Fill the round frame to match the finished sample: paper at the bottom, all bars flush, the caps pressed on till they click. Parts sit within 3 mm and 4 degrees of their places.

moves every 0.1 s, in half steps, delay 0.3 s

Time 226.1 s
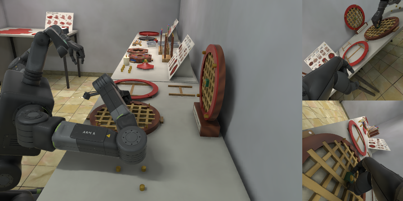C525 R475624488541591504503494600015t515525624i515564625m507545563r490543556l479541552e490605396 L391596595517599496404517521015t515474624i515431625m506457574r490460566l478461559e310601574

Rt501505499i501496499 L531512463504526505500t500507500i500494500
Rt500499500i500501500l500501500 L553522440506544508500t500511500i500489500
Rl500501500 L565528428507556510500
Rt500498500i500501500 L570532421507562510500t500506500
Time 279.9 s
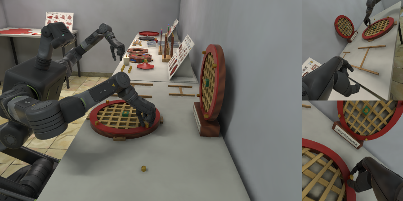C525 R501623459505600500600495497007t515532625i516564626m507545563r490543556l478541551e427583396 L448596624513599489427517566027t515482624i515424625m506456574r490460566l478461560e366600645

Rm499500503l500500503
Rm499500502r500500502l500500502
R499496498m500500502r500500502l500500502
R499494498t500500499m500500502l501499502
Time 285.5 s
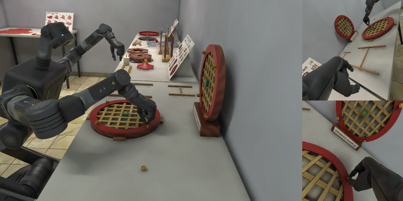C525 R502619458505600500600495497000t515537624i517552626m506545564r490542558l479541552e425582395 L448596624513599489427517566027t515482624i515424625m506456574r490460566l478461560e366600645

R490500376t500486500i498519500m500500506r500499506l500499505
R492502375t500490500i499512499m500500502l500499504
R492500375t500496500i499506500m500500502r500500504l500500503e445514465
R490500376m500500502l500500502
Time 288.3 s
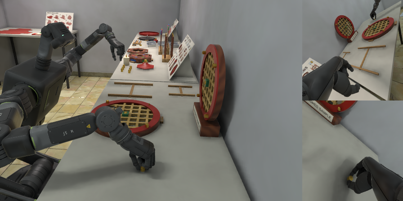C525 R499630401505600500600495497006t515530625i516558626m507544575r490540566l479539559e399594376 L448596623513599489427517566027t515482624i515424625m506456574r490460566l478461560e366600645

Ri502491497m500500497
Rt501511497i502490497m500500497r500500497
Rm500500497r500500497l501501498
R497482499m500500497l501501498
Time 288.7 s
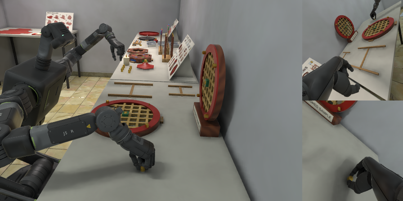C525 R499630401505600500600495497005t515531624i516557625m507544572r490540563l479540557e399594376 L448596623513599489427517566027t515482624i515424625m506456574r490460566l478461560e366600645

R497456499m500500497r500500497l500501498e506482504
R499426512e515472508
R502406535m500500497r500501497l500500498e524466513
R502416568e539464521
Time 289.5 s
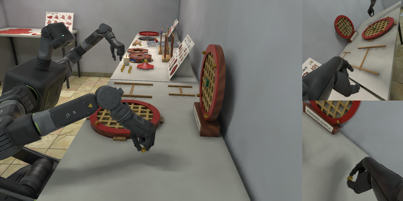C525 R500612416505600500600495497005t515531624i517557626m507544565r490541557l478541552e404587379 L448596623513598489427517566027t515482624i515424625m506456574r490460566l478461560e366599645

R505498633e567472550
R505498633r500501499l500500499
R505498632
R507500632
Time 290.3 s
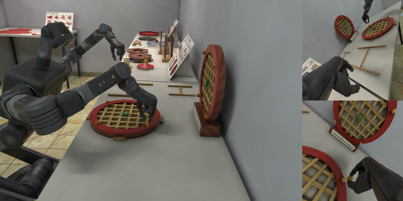C525 R502613464505600500600495497005t515531624i517557626m507545563r490543556l478542551e429579400 L448596624513599489427517566027t515482624i515424625m506456574r490460566l478461560e366599645

R507498632e557486610
R506500631e547484613
R505500632e539488617
R502508613e531498603
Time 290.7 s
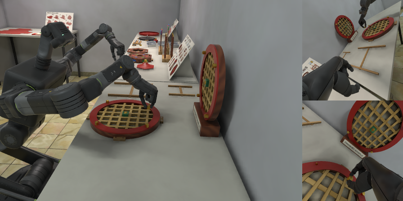C525 R503613489505600500600495497005t515531624i517557626m507545563r490543556l478542551e440575419 L448596624513599489427517566027t515482624i515424625m506456574r490460566l478461560e366599645

R501528584e523510578
R502538546
R500528518
R499514503
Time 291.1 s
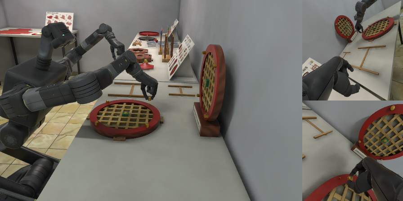C525 R504615512505600499600495497005t515531624i517557626m507545563r490543556l478542551e446574438 L448596624513599489427517566027t515482624i515424625m506456574r490460566l478461560e366600645

hold
R499500498
hold
hold
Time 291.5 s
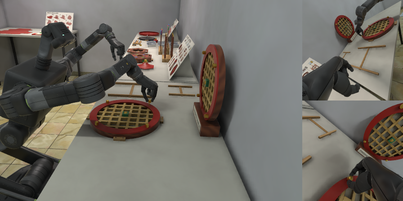C525 R504619514505600500600495497005t515531624i517557626m507545563r490543556l478542551e447576440 L448596623513599489427517566027t515482624i515424625m506456574r490460566l478461560e366599645

R496498497
Rt502510498
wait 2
R499498498
R498498496
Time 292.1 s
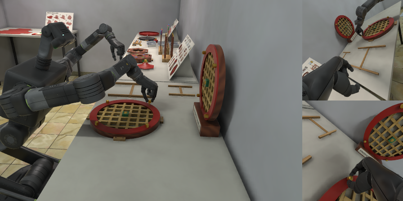C525 R504619514505600500600495497005t516531624i517557626m507545563r490543556l478542551e447576440 L448596624513599489427517566027t515482624i515424625m506456574r490460566l478461560e366599645

R495498494
R492500493
R494502496
R496504497
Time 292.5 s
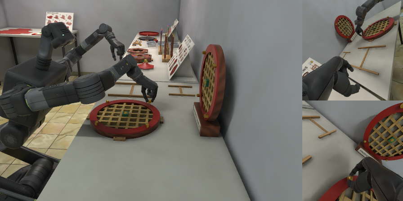C525 R504620514505600500600495497005t516531625i517557626m507545563r490543556l478542551e447576440 L448596624513599489427517566027t515482624i515424625m506456574r490460566l478461560e366599645

R499508498
R499510498
R497510499
R497506499
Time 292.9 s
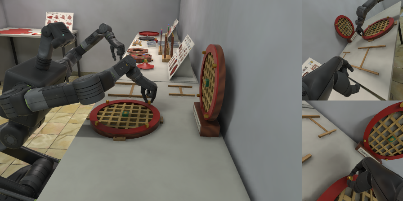C525 R503621513505600500600495497005t516531625i517557626m507545563r490543556l478542551e447576439 L448596624513599489427517566027t515482624i515424625m506456574r490460566l478461560e366599645

hold
hold
Rt500505499i500495499
Rt500499500i500499500
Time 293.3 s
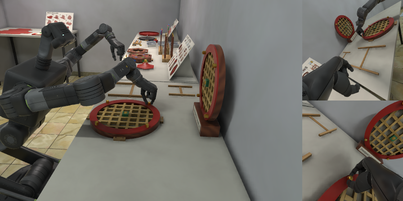C525 R503622513505600500600495497005t516532625i517557626m507545563r490543556l478542551e447577439 L448596624513599489427517566027t515482624i515424625m506456574r490460566l478461560e366599645

Ri500501500
Rt500498500i500501500
Rt500498500i500502500
Rt500497500i500503500
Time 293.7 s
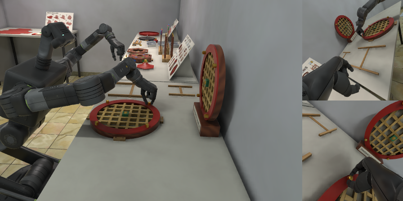C525 R503622513505600500600495497007t516530625i516558626m507545562r490543556l478542551e447577439 L448596624513599489427517566027t515482624i515424625m506456574r490460566l478461560e366599645

Rt500496500i500507499m500499504r500500503l500499503
Rt499499500i499506500r500499504
Ri499504500m500499508r500498507l501498506
Ri499501500m500500505l501499503
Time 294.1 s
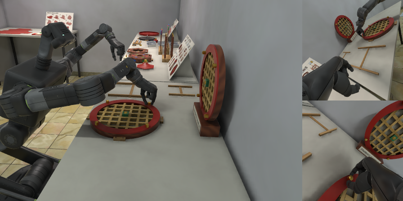C525 R503623513505600500600495497010t516528625i516561626m507545563r490543556l478542551e447577439 L448596624513599489427517566027t515482624i515424625m506456574r490460566l478461560e366599645

Rm499500504r500500504l500500503
Rm499500502r500500502l500500502
Rm500500502r500500502
R499494498m500500502
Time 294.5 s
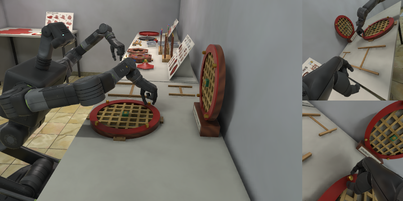C525 R503623513505600500600495497013t515527625i515566626m507544570r490541563l478540556e447577439 L448596624513599489427517566027t515482624i515424625m506456574r490460566l478461560e366599645

R499486498m500500502r500500502l501500501
R496474497m500500502r500499501
R496470497
R496476497l500499501
R498488496
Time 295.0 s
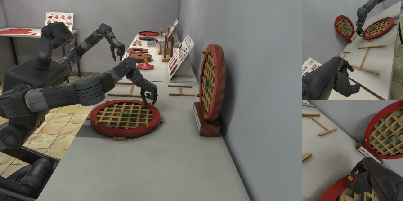C525 R503621513505600500600495497013t515527625i515566626m506543573r490541566l479540559e447577439 L448596624513599489427517566027t515482624i515424625m506456574r490460566l478461560e366599645

hold
hold
hold
hold
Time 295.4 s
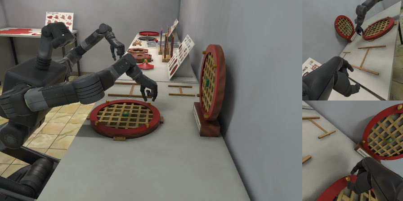C525 R503618513505600500600495497013t515527625i515566626m506544574r490540566l479539559e447575439 L448596624513599489427517566027t515482624i515424625m506456574r490460566l478461560e366599645

hold
R496498497
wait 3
Rt499506500i500494500
hold
R499500498t500506500i501494500
R499502498t501506500i501494500
R497502499t501505500i501494500
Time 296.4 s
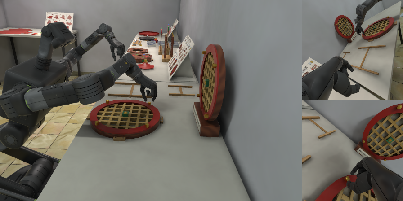C525 R503618513505600500600495497007t515531625i515562626m506544574r490540566l479539560e447575439 L448596624513599489427517566027t515482624i515424625m506456574r490460566l478461560e366599645

R497502499t500505500i500494500
R497506499t500505500i501494500
R499512498t500506499
R498514496i501494498
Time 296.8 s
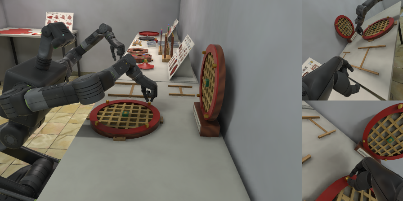C525 R503619513505600500600495497000t515538625i516555626m506544574r490540566l479539560e447576439 L448596624513599489427517566027t515482624i515424625m506456574r490460566l478461560e366599645

R498514496t500509497i501490497m500500497r500500497l501501498
R498516496i501492497
R499516498t500506499i500497499m500500497r500500497l501500497
Rt501510497i502492497m500500497r500500497l500500498
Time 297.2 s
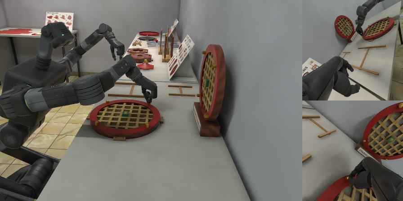C525 R503620513506600500600494497000t515540625i517551625m506544572r490540565l479539558e447577439 L448596624513598489427517566027t515482624i515424625m506456574r490460566l478461560e366599645

hold
Rm500500497r500500497l500500498
hold
Rm500500497r500501498l500501498
R496500495t500506498i500494498m500500499
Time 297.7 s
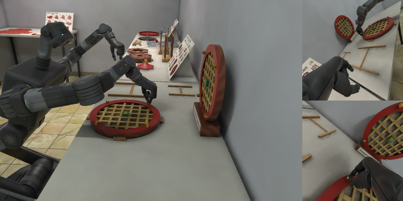C525 R503620513506600500600494497000t515541625i518552626m506544568r490540561l479539555e447577439 L448596624513599489427517566027t515482624i515424625m506456574r490460566l478461560e366599645

R493476490t500493500i498508501m500500502r500500502l500500502e494482496
R481452467500496500500t500479500i498520501m500500506l501498503e484472468
R463436434501492497500t500474500i498527499m500500507r500501505l501498503e471470427
R445442402501488497500t500479500i499521499r500501504l500499503e460480397
R438456388501486497500l500500502e447488379
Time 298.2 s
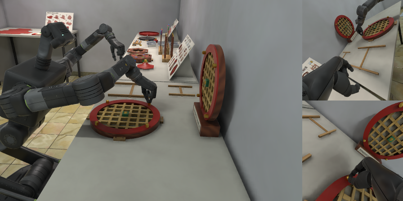C525 R502617511505600500600495497002t515535625i516559626m506544569r490540561l479539556e446574437 L449596624513599489427517566027t515482624i515424625m506456574r490460566l478461560e366599645

R438468383499484498500r500500502
R438472383499484498500l500501501
R438472383500484500500
R435472382502484499500
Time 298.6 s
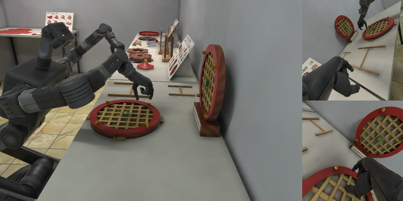C525 R493608494507600501600493505032t515515625i515579625m506544574r490541565l479538558e437572415 L448596623513599489427517566027t515482624i515424625m506456574r490460566l478461560e366600645

R435472382502484499500e403526398
R435474382501484497500e397528408
R435472382501484497500e391530420
R437474382500484500500e388538426
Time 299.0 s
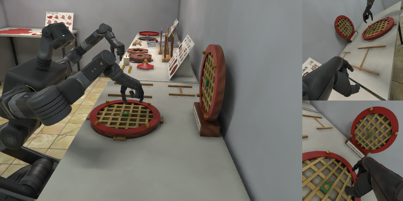C525 R482603472509600502598491515033t515514625i515579625m506544574r491541566l479539559e421576393 L448596624513598489427517566027t515482624i515424625m506456574r490460566l478461560e366600645

R443476394500486500500
R452480412500488500500
R466486439500492500500
R480490463500494500500
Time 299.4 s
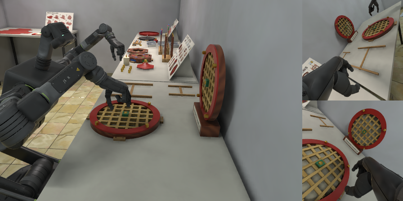C525 R471598450510599504596490525033t515514625i515579625m506544574r491541566l479539559e400583378 L448596624513598489427517566027t515482624i515424625m506456574r490460566l478461560e366599645

R490494480
hold
hold
hold
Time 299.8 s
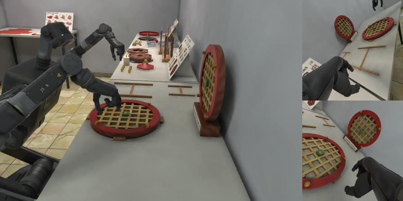C525 R465596439510599504595489531033t515514625i515579625m506544574r491541566l479539559e392586375 L448596624513599489427517566027t515482624i515424625m506456574r490460566l478461560e366599645

hold
hold
hold
hold
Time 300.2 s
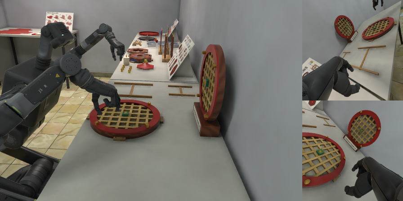C525 R465596438510599504595489531033t515514625i515579625m506544574r491541566l479539559e392586374 L448596624513599489427517566027t515482624i515424625m506456574r490460566l478461560e366599645

hold
hold
hold
hold
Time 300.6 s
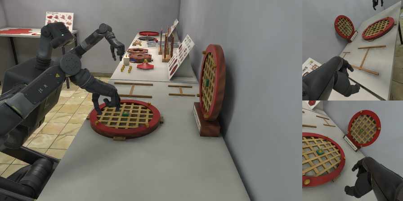C525 R465596438510599504595489531033t515514625i515579625m506544574r491541566l479539559e392586375 L448596624513599489427517566027t515482624i515424625m506456574r490460566l478461560e366599645

hold
hold
hold
hold
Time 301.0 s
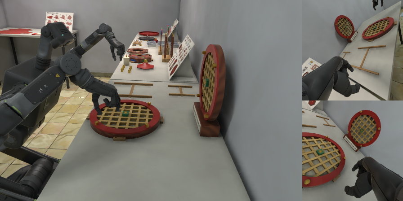C525 R465596438510599504595489531033t515514625i515579625m506544574r491541566l479539559e392586375 L448596624513599489427517566027t515482624i515424625m506456574r490460566l478461560e366599645

done
